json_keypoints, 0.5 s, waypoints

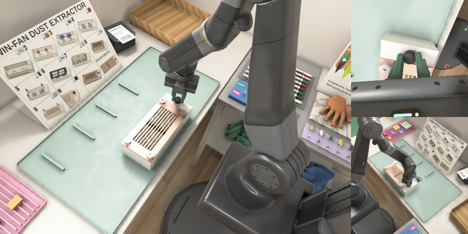R 418 -158 97, 0 0 -100, -96 -28 0, 23. Base. Camera 205 380 790, 21 -54 -82, -85 -51 12
{"arm": {"points": [418.1, -158.1, 217.4, 438.0, -151.8, 97.4, 397.1, -163.8, 97.5]}, "base": [0.0, 0.0, 0.000]}

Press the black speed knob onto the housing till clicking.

{"arm": {"points": [417.8, -158.0, 205.7, 431.1, -153.7, 85.7, 403.2, -161.8, 85.8]}}
